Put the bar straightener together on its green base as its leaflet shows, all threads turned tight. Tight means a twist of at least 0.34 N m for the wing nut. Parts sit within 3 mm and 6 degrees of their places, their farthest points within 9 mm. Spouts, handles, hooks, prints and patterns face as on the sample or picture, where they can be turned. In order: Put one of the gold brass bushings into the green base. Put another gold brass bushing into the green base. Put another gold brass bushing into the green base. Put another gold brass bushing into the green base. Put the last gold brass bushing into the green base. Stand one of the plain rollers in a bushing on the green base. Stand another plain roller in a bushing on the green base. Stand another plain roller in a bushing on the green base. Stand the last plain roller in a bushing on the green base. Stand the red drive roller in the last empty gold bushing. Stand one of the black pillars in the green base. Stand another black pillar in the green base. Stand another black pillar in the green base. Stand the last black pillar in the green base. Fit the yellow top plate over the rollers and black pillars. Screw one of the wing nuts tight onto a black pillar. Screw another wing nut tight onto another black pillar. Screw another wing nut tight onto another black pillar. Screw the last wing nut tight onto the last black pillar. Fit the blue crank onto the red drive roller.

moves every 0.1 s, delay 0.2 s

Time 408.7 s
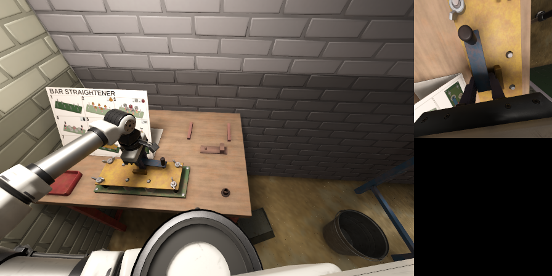C549 R436636332499600500493500400027e408566248

R499499500499500484500
R500499500499500485500
R501498500500500488500
R501499500500500492500
R501499500500500495500
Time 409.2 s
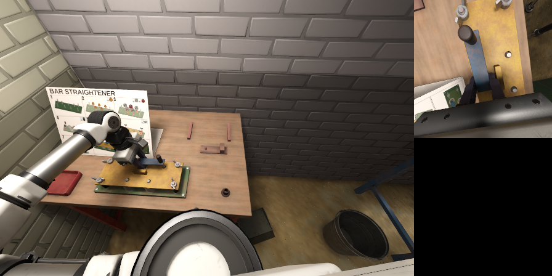C549 R436636333523597498492500400027e407573245

hold
hold
R502500500500500501500
R501500500500500503500
R501500500500500506500
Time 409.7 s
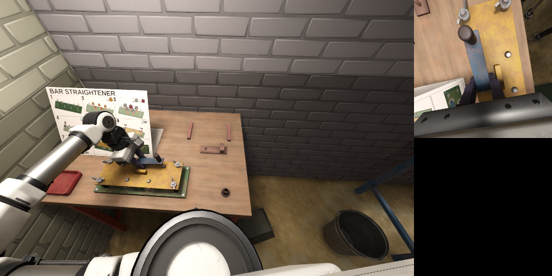C549 R436636333525597498493500400027e407574245

R501500500500500509500
R500500500501500510500
R500499500501500509500
R500499500501500507500
R500499500500500504500
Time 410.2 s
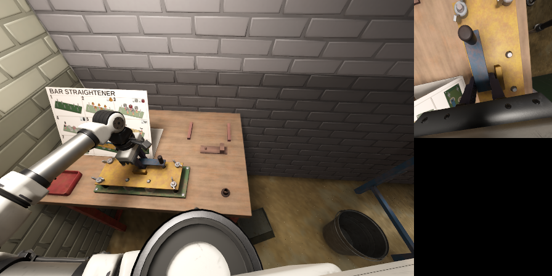C549 R436637333510599499493500400027e407569246

R500500500500500502500
hold
hold
R500500500500500500510
R500500500500500500508
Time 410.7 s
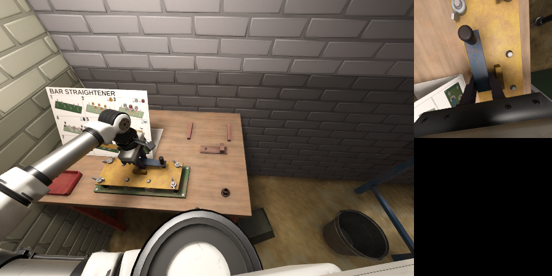C549 R436637333506600499493500400027e408567247

hold
hold
hold
hold
hold
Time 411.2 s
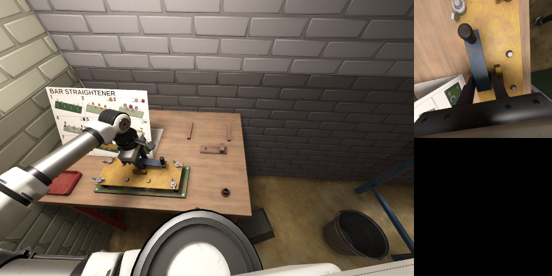C549 R436637333506600499493500400035e408567247

hold
R500493500
R500484500500500500535
R502469499
R504457498
R509451496
R512454494
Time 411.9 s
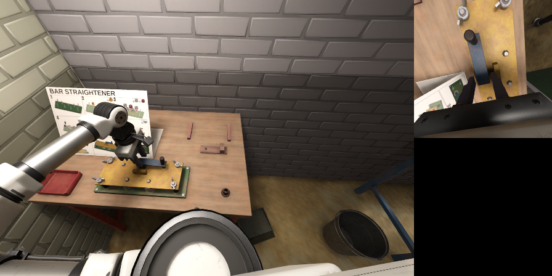C549 R436628332506600499493500400036e408564247

R513466493
R510480495
R506491497
hold
hold
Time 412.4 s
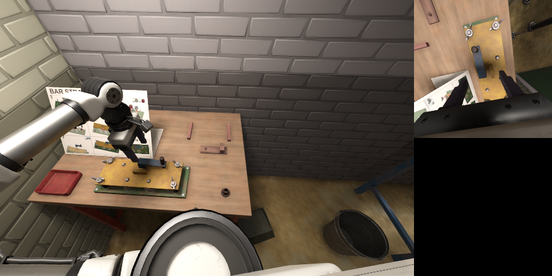C549 R442610330505600499493500400070e410554245

hold
hold
hold
hold
hold
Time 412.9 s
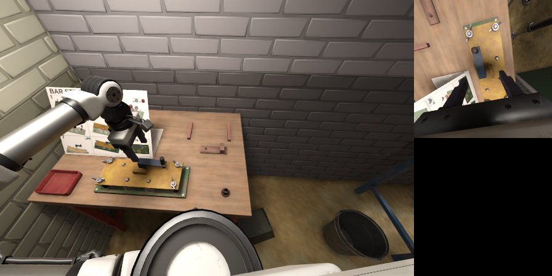C549 R442610330506600499492500400070e410554245

hold
hold
hold
hold
hold
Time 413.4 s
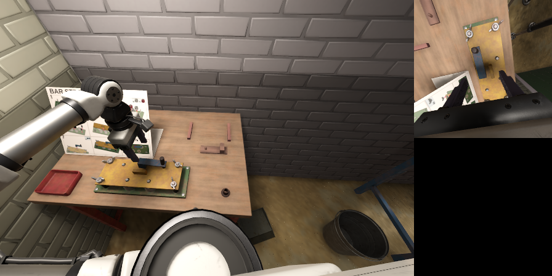C549 R442610330506600499492500400070e410554245

done
